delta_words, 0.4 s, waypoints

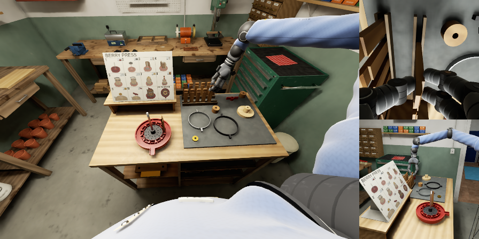R 230 513 718, -37 93 -6, 6 -4 -100, 7, tips 0 -15 176, 15 15 178, -15 14 178. Base. Head -10 50. Camera 1540, 0 77 64, 100 0 0

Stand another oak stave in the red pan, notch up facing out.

R left 3 up 143 near 3 ccw 22 close 7t500512496i500492497m500489496 B500500500
